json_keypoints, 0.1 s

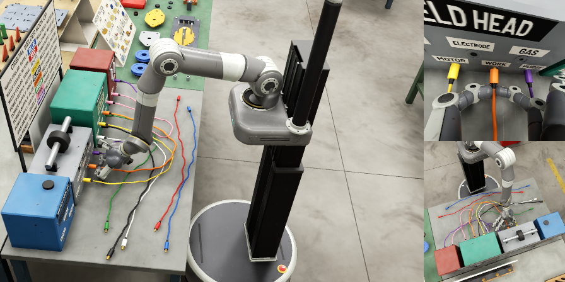R 685 12 32, 63 -21 -75, -16 -98 14, 4, tips 0 -15 159, 30 120 161, 0 12 161, -30 125 157. Base. Camera 465 1417 1490, -13 -73 -67, -99 8 9
{"arm": {"points": [609.8, 37.1, 122.4, 687.2, 23.9, 30.8, 683.5, 0.9, 34.0], "thumb": [0.0, -15.3, 158.9], "index": [30.3, 120.0, 161.1], "middle": [0.0, 11.5, 161.1], "ring": [-30.3, 124.8, 156.7]}, "base": [0.0, 0.0, 0.000]}

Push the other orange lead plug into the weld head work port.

{"arm": {"points": [611.0, 37.1, 124.4, 688.0, 22.2, 33.0, 684.8, 2.6, 35.7], "thumb": [0.0, -11.3, 155.9], "index": [30.3, 122.0, 159.1], "middle": [0.0, 5.8, 157.7], "ring": [-30.3, 120.8, 160.7]}, "base": [0.2, 0.0, 0.000]}
